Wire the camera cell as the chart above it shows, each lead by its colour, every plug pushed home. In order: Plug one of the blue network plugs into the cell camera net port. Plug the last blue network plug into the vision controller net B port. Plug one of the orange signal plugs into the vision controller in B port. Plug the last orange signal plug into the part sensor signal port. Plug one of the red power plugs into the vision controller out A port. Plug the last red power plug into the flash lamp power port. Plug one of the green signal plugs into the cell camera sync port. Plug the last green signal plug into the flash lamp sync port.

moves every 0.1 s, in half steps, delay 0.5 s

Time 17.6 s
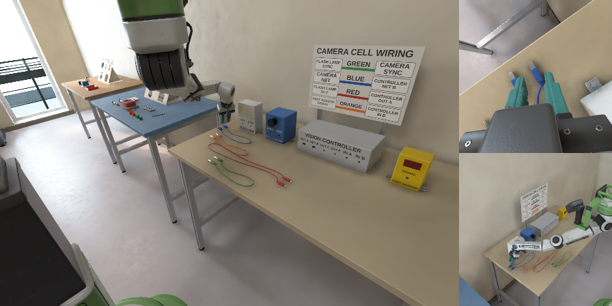C531 R480644580486591539594500533028e455564485

hold
hold
hold
R500500500500500500500
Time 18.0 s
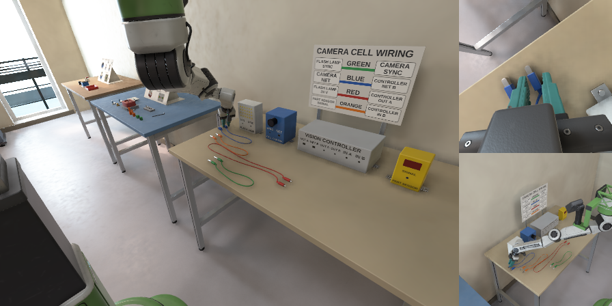C531 R481650581486591540594500533017e468561486

hold
hold
hold
R500500500
hold
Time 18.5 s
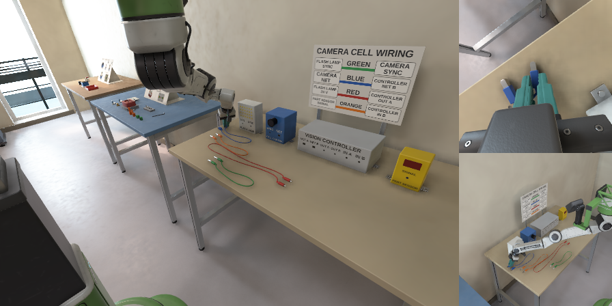C531 R481651581486590541594499533011e467561485

hold
hold
hold
R500500500500500500515
R500500500500500500510
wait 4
